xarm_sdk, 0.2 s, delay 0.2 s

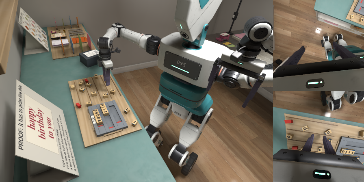R 306 -398 79, 1 1 -100, 42 91 1, 41. L 280 265 335, 0 0 -100, 0 -100 0, 128. Base. Camera 928 330 779, -61 -48 -63, -64 76 5
right.set_servo_cartesian([306.1, -397.6, 78.5, 179.4, 0.5, 155.0])
right.set_gripper_position(271)
left.set_servo_cartesian([280.4, 264.6, 335.0, 179.9, 0.0, 0.0])
left.set_gripper_position(850)
base.move(0.0, 0.0, 0.0)

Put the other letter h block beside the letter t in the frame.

right.set_servo_cartesian([253.3, -450.9, 66.8, 180.1, 0.0, 184.4])
left.set_servo_cartesian([280.4, 264.7, 335.0, 179.9, -0.1, 0.0])
base.move(-0.2, 0.0, 0.0)
